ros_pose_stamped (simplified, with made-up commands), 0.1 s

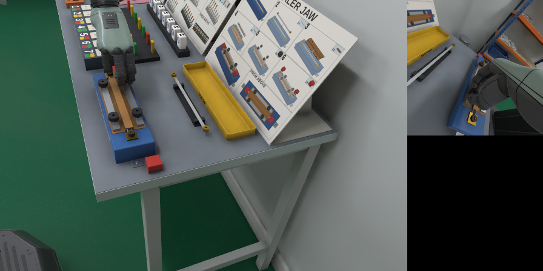R 605 29 877, -1 0 -100, -21 -98 0, 14, tips 21 41 148, 31 73 149, 8 74 150, -14 49 72. Base. Camera 375 -690 1361, 42 60 -68, 86 -51 7
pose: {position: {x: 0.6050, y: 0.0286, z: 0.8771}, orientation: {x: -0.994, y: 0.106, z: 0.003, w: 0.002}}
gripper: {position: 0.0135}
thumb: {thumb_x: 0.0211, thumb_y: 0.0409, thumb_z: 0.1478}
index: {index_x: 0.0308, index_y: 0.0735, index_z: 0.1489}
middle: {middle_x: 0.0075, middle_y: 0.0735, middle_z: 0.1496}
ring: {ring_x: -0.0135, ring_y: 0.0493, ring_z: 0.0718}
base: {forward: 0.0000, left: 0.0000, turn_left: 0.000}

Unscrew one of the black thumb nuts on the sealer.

pose: {position: {x: 0.6043, y: 0.0279, z: 0.8771}, orientation: {x: -0.998, y: -0.068, z: 0.000, w: 0.000}}
gripper: {position: 0.0000}
thumb: {thumb_x: 0.0215, thumb_y: 0.0588, thumb_z: 0.1417}
index: {index_x: 0.0295, index_y: 0.0665, index_z: 0.1468}
middle: {middle_x: 0.0074, middle_y: 0.0630, middle_z: 0.1454}
ring: {ring_x: -0.0135, ring_y: 0.0498, ring_z: 0.0698}
base: {forward: -0.0002, left: 0.0000, turn_left: 0.000}
